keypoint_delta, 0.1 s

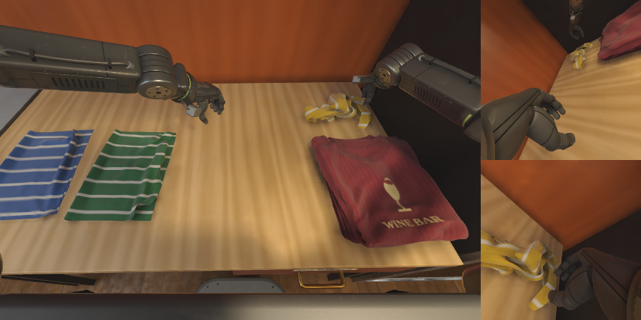R 414 423 550, 17 99 1, 28 -6 96, 25, tips 13 20 104, 18 58 105, 3 59 105, -11 59 102, -24 61 92. L -76 368 408, 0 100 9, -65 7 -76, 34, tips 13 -16 105, 18 -62 105, 3 -62 105, -11 -63 102, -23 -64 92. Base. Head 0 54. Camera 1329, 0 82 58, 100 0 0

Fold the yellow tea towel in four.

R525524510507498499508499489t501504499i500497500m500499500r500501500l500500500 L500500500497500497503500503t500499500i500500500m500500500r500500500l500499500 B500500500 E500500
